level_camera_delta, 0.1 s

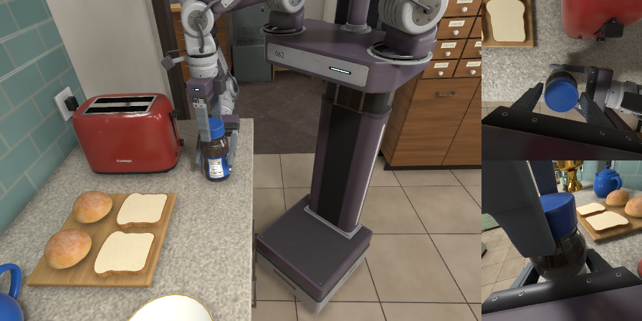R -99 489 627, -11 41 -91, -99 0 12, 77. L -97 393 650, 0 100 0, 26 0 97, 78. Camera 551, -3 61 79, 100 6 0

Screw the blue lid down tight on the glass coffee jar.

R500500500500500500490 L499500500500501500482
